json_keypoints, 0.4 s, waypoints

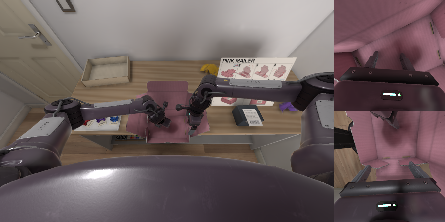R 388 -126 937, -8 10 -99, 100 2 -8, 110. L 427 20 861, 25 -14 -96, -49 -87 0, 62. Base. Head 0 60. Camera 116 0 1553, 50 0 -87, 0 -100 0
{"right": {"points": [398.2, -138.4, 1056.0, 323.6, -127.6, 942.2, 453.2, -124.5, 931.8]}, "left": {"points": [397.5, 36.3, 975.6, 407.6, -16.1, 860.6, 447.3, 55.6, 860.6]}, "base": [0.0, 0.0, 0.000], "head": [0.001, 1.047]}

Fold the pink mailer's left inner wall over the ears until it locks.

{"right": {"points": [402.4, -138.2, 1048.6, 350.3, -127.1, 932.0, 440.0, -125.0, 926.8]}, "left": {"points": [397.0, 37.9, 961.6, 405.7, -13.9, 846.2, 445.7, 57.6, 846.2]}}
